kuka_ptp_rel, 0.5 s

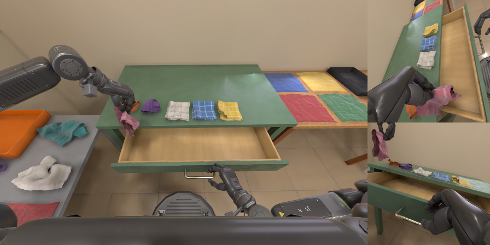R joints 37 61 -119 135 -61 -66 135, 224 -117 828, 32 51 -80, 93 1 37, 23, tips 15 28 125, 21 66 126, 4 66 125, -12 66 122, -27 68 109. L joints 92 63 -85 112 96 -69 -6, 420 229 1038, -10 15 -98, -57 81 17, 0, tips 13 -40 125, 23 -50 126, 5 -53 126, -13 -47 121, -28 -48 109. Torso joints 333. Base. Head 0 52. Camera 73 0 1416, 60 0 -80, 0 -100 0

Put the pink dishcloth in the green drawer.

R: PTP_REL {A1 4.60, A2 7.42, A3 -1.33, A4 3.71, A5 -2.70, A6 6.97, A7 5.18}
R: GRIP(40.1)
R: SET_thumb({thumb_x 0.0, thumb_y -8.7, thumb_z -0.1})
R: SET_index({index_x -0.4, index_y 7.6, index_z -0.3})
R: SET_middle({middle_x 0.2, middle_y 8.3, middle_z 0.0})
R: SET_ring({ring_x 0.0, ring_y 9.1, ring_z 0.0})
R: SET_little({little_x 0.6, little_y 8.6, little_z 0.1})
L: PTP_REL {A1 -0.80, A2 0.96, A3 0.28, A4 -0.92, A5 1.96, A6 -0.14, A7 -5.52}
